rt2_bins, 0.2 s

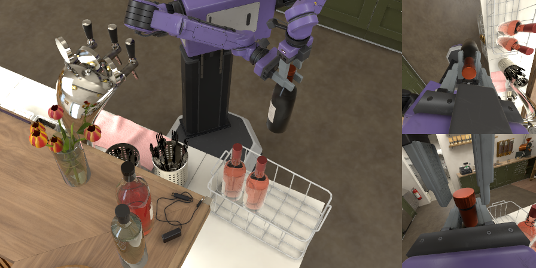R 518 51 198, 87 48 -12, 49 -87 0, 33. L 497 40 244, 0 0 -100, 34 -94 0, 50. Camera 1415 -576 1486, -52 19 -83, 33 95 1

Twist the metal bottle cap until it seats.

0 128 128 128 128 128 128 255 128 128 128 128 128 128 121
